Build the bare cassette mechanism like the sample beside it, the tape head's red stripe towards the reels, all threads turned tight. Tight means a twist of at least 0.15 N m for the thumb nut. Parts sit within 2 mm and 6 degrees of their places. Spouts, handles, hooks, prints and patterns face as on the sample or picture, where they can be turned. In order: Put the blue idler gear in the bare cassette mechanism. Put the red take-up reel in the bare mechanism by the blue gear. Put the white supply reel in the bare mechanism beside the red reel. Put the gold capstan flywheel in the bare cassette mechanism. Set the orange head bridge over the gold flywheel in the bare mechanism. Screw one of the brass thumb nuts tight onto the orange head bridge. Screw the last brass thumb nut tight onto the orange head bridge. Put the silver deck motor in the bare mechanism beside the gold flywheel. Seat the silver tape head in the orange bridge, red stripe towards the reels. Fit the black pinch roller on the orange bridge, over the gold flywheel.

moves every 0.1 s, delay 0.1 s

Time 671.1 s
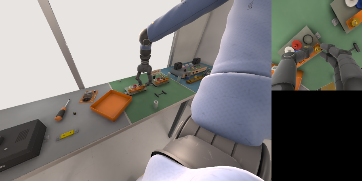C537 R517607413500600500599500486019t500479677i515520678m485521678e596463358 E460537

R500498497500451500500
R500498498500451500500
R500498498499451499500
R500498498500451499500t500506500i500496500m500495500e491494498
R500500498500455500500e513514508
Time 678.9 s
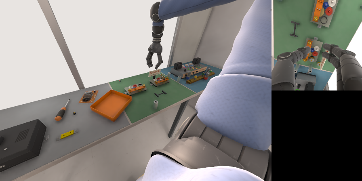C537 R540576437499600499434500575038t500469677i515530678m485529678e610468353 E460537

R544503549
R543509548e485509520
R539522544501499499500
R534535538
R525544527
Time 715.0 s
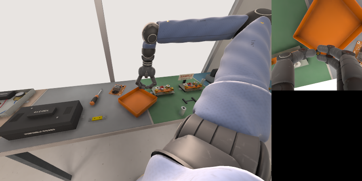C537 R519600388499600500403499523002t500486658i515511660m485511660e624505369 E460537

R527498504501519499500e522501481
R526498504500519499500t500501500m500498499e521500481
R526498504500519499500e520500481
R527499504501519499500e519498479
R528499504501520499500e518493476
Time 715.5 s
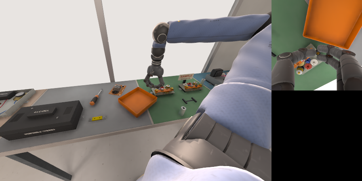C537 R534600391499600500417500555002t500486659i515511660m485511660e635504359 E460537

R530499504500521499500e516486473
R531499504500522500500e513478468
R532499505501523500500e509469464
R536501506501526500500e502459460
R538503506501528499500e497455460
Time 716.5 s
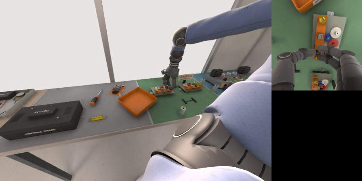C537 R564606397500600500479500598002t500486659i515511660m485511660e642481330 E460537

R499500499
R499500498
hold
hold
R500499499
hold
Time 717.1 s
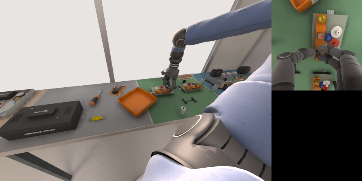C537 R564607397500600500481500598002t500486659i515511660m485511660e642482330 E460537

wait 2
R498501499
R497504499
R498506499
R499506499
R500505498501500500500
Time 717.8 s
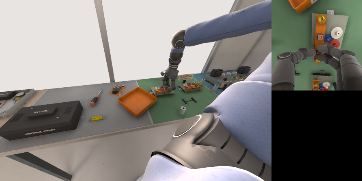C537 R564609397500600500481500598002t500486659i515511660m485511660e642483332 E460537

R500505498
R500504499
R499503499
R499501499
hold
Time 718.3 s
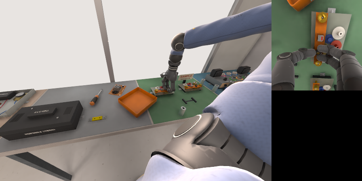C537 R564612397500600500481500598002t500486659i515511660m485511660e643485333 E460537

hold
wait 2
R500499499m500499499
R500499500t500499500m500499500
Rt500498500i500502500m500502500
Rt500497500i500503500m500503500
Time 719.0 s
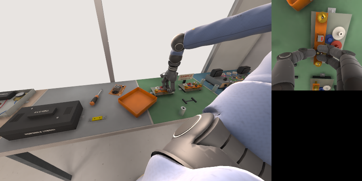C537 R564613398500600500481500598002t500486659i515511660m485511660e643485333 E460537

Rt500496500i500505500m500505500
hold
Rt500499500i500503500m500503500
Rm500502500
R499498499
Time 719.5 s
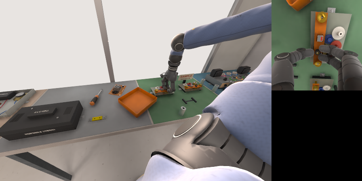C537 R564613398500600500481500598012t500481659i515516660m485516660e643485333 E460537

R499495499
R500492499
R500488498
R499483498t500496500i500504500m500504500
R498474499t500488500i500513500m500512500
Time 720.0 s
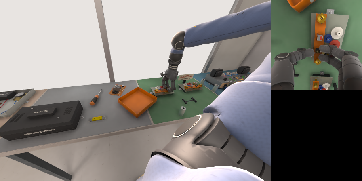C537 R563609398500600501481499598013t500481659i515516660m485517660e642484332 E460537

R495465500t500482502i500520504m500520504
R490461503t500482508i500520509m500518508
R485463505t500488508i500512507m500512507e486483499
R484470505i500506505m500506505
R485476505t500498502
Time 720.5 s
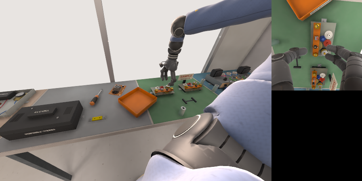C537 R559591400500600501480499598057t500459666i515539668m485539668e638476329 E460537

R490483503t500497502i500501501m500501501
R494489501t500499500
Rt500500499
hold
hold
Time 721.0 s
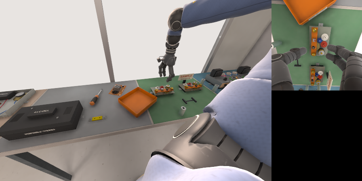C537 R555586401500600500481500598061t500457668i515541669m485541669e634471329 E460537

hold
hold
hold
hold
hold
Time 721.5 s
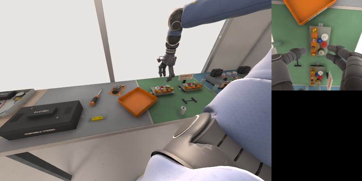C537 R555586401500600500480500598060t500458667i515541669m485541669e634471329 E460537

hold
hold
hold
hold
hold
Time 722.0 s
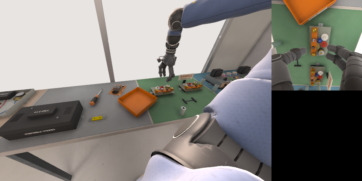C537 R555586401500600500480500598060t500458667i515541669m485541669e634471329 E460537

done
